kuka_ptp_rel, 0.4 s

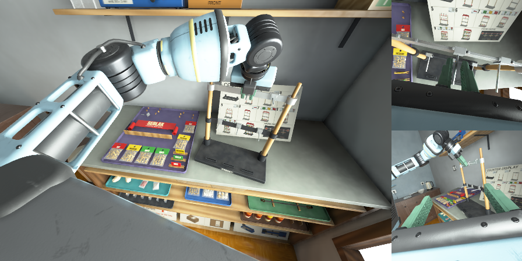R joints -4 46 29 109 146 -69 106, 362 -366 293, 40 90 18, 91 -40 -1, 101. L joints 115 13 -86 80 72 -85 -113, 588 19 350, 54 -2 -84, -2 -100 1, 17. Torso joints 502. Base. Head 21 42. Camera 112 30 584, 69 26 -67, 35 -94 0

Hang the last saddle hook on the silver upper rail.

R: PTP_REL {A1 -0.08, A2 -0.06, A3 -0.13, A4 -0.10, A5 -0.08, A6 -0.05, A7 -0.07}
L: PTP_REL {A1 1.45, A2 0.42, A3 -0.27, A4 1.06, A5 1.53, A6 -0.56, A7 0.60}
